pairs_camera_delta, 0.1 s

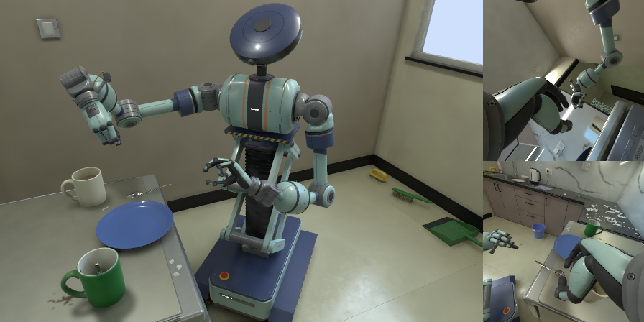R -375 -58 1013, 32 72 62, 40 49 -78, 11, tips 17 29 106, 17 66 108, 6 43 74, -10 40 66. L -107 48 1073, -93 18 -32, 18 98 5, 26, tips 14 -26 125, 24 -67 125, 6 -67 125, -10 -40 66. Camera 586, 0 -88 -48

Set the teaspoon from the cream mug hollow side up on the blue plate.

R: position x=+0 y=+0 z=+0 grip=+1 thumb thumb_x=+0 thumb_y=+0 thumb_z=+0 index index_x=+0 index_y=+0 index_z=+0 middle middle_x=+0 middle_y=+0 middle_z=+0 ring ring_x=+0 ring_y=+0 ring_z=+0 | L: position x=-45 y=+5 z=+2 rotation rx=-3.4 ry=+1.6 rz=-0.8 grip=-1 thumb thumb_x=+0 thumb_y=+0 thumb_z=-1 index index_x=+0 index_y=+0 index_z=+0 middle middle_x=+0 middle_y=+0 middle_z=-1 ring ring_x=+0 ring_y=+0 ring_z=+0
